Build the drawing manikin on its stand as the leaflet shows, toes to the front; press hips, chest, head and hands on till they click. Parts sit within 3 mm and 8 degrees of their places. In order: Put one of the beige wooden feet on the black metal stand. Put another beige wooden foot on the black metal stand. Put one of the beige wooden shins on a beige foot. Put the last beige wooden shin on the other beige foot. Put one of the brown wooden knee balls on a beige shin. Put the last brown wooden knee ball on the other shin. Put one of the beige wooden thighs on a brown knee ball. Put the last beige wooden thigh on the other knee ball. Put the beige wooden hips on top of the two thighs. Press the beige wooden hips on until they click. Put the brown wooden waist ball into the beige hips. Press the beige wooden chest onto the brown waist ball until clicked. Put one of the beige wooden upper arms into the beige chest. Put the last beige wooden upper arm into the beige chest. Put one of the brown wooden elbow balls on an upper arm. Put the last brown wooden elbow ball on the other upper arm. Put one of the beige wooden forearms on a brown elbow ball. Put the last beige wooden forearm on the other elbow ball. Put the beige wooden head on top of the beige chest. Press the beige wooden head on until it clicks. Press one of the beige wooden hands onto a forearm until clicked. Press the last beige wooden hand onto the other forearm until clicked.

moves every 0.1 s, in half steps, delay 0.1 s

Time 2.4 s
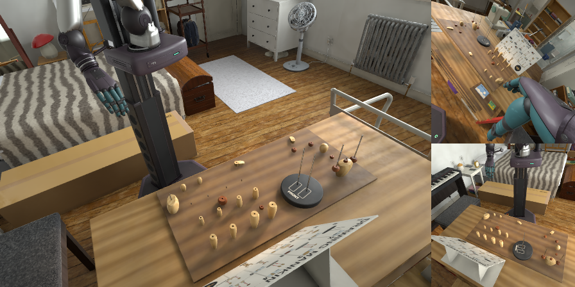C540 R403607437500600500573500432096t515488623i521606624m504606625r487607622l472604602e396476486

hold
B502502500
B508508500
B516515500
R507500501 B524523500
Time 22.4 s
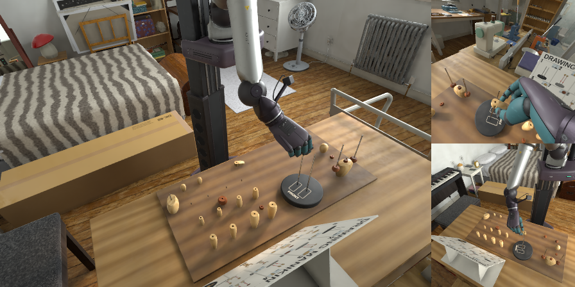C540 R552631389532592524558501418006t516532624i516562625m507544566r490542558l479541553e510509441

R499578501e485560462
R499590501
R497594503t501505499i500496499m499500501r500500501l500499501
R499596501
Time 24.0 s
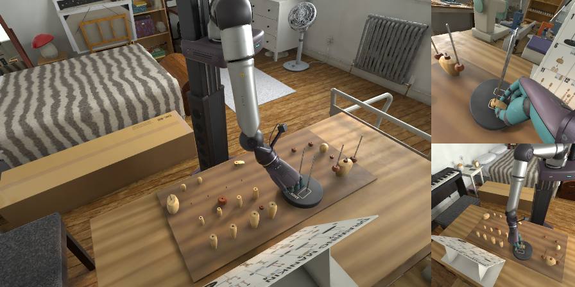C540 R552669389532592524558501418006t516532624i515562625m506544566r490542559l479541553e507541428

Rt500501500i501500500m500500499r500501499l500500499
Rt500498500i500502500
Rt500496500i500504500
Rt500493500i500507500m500500502r500499501l500500501
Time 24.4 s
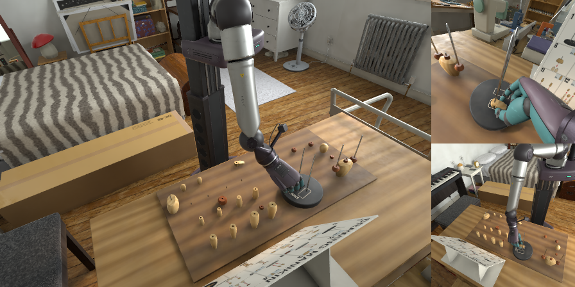C540 R552669388532592524558501418009t516530624i516564625m506544565r490543558l478541552e507541428

Rt499494500i499506500m500498504r500499502l500499504
Rm500500507r500497504l500499503
Rm500500506r500497504
Rm500501504r500498503l500500502
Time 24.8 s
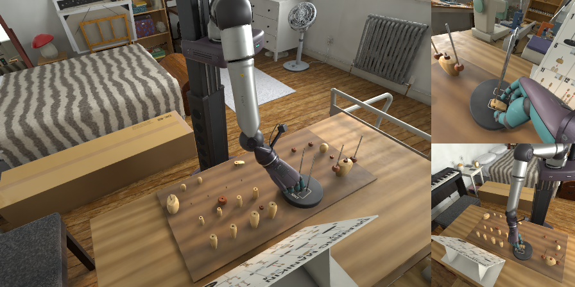C540 R552669388532592524558501418018t516524624i515570625m506543571r490540562l478540555e507541428

Rm500500502r500500502
Rm500500502r500500502
Rr500501503l501499503
R493488499499504501500
R478468494497508500500
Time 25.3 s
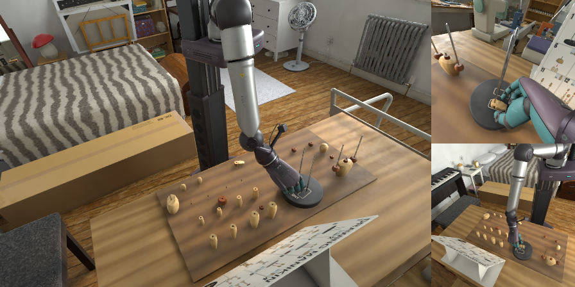C540 R551669388532592523557501418018t515524624i515570625m506543574r490540566l479539559e507541428

R467456495497522500500
R465458503497538500500
R470472518499552501500
R476486529500560503500
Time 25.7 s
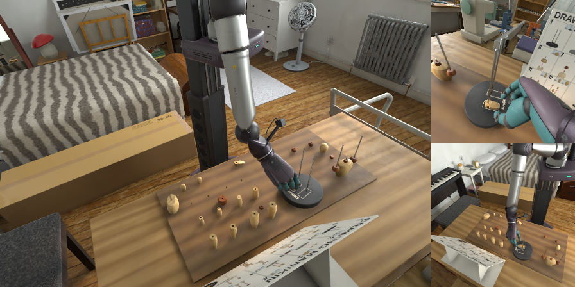C540 R546663388536592516541499409018t515524624i515570625m506543574r490540566l479539560e503533430

R478494534500562503500
R478498534500564503500
R476498532499566504500
R476498532499566504500
